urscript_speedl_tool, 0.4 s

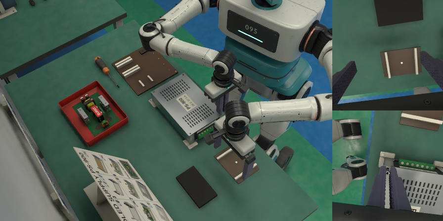R 114 1168 824, 0 100 0, -81 0 -59, 8. L 123 1099 576, 0 100 0, -56 0 83, 128. Base. Camera 1267, -6 81 58, 100 8 0

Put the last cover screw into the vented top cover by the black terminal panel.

speedl(in_tool([0.000, 0.000, 0.022, 0.00, 0.00, 0.00]), a=5) # right
rq_move(254) # right
speedl(in_tool([0.000, 0.000, 0.000, 0.00, 0.00, 0.00]), a=5) # left
rq_move(0) # left
set_base([0.000, 0.000, 0.000])
